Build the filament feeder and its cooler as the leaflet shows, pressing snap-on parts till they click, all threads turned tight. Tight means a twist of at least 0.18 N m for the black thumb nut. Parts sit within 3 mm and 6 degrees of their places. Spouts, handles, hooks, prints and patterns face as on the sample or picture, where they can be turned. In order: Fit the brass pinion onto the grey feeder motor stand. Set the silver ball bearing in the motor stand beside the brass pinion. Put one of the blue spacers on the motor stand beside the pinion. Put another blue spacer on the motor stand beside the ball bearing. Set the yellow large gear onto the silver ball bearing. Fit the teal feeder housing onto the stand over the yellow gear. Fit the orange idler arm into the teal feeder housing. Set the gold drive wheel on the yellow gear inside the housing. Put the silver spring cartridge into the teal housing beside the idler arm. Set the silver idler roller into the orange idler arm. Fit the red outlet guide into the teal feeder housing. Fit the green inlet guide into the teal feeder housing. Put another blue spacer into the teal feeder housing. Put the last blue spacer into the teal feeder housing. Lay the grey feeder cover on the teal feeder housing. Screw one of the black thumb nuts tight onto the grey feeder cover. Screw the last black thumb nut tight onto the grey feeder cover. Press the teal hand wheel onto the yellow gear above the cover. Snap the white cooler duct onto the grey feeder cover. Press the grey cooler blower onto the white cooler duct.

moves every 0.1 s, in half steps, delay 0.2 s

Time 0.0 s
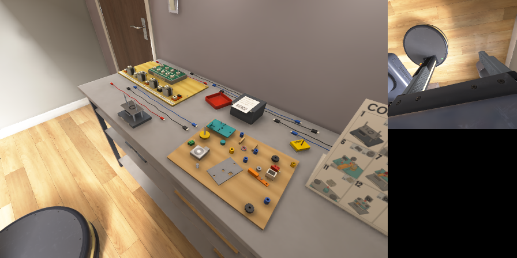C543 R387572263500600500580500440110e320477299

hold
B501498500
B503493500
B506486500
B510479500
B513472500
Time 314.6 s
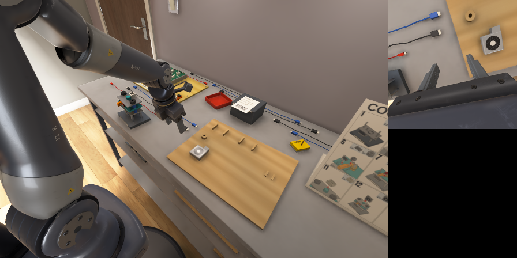C543 R488612367515597517572501430062e447499302

R561526444505496493500
R549522456505498495500
R537518468503500496500
R522510480
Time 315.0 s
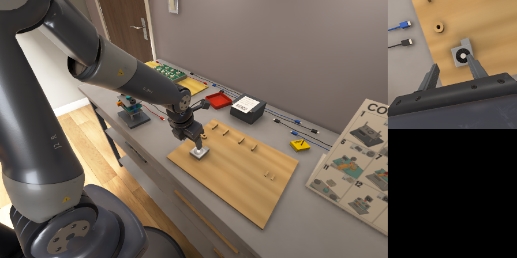C543 R502618354519596522574501432062e452499300

R508502491500500498500
hold
hold
hold
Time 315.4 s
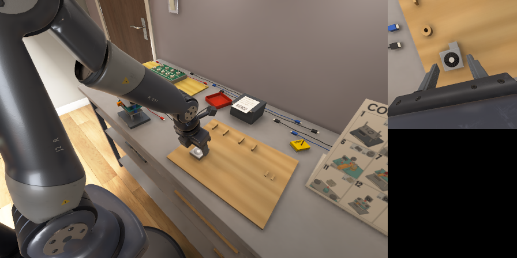C543 R506620351520595523574501432062e454500299

hold
hold
R500500502
hold
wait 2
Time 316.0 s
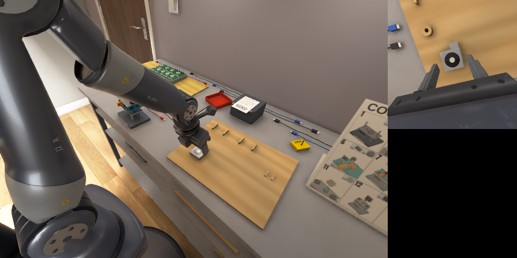C543 R506620351521595523574500432062e454500299

R498516500500498500500
R498532500
R498534500
R498524498
R498514498
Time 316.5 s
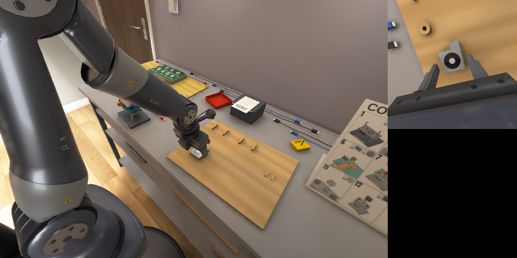C543 R506625351520595523574500433062e457501302

hold
hold
hold
R500500498500500500460
R500500498500500500460
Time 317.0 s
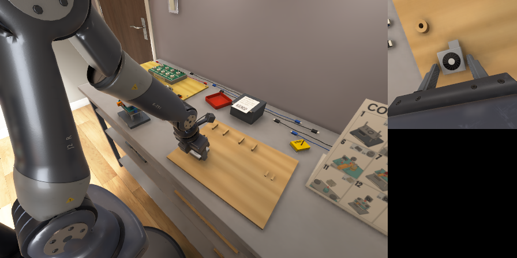C543 R506627351520595523574500433062e459502304

R500498500500500500460
R500498500500500500460
R500500500500500500490
R500500498500500500490
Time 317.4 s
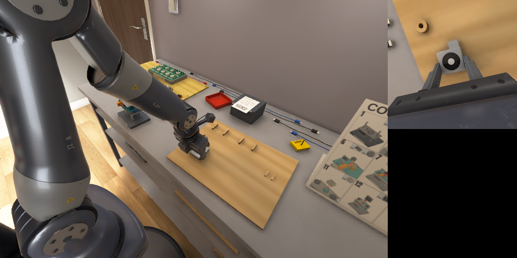C543 R506627351520595523574500433049e459502304

R498494500500498502490
R495486503500494502500
R489480506495488503500
R480476510491480506500
R475474516488474508500
